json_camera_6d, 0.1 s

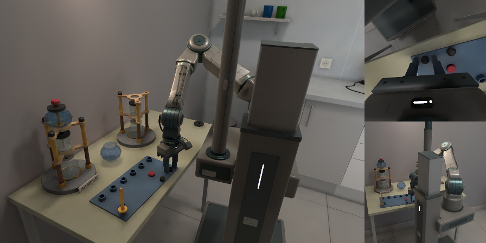R -47 187 989, -4 90 44, -64 31 -70, 36. Base. Camera 622, 4 -90 -44
{"arm": {"position": [-0.047, 0.187, 0.989], "rotation": [0.764, 0.311, -0.565, -0.643, 0.308, -0.701], "gripper": 0.036}, "base": [0.000, 0.000, 0.000]}

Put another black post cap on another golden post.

{"arm": {"position": [-0.047, 0.187, 0.989], "rotation": [0.764, 0.311, -0.565, -0.643, 0.308, -0.701], "gripper": 0.000}, "base": [0.000, 0.000, 0.000]}
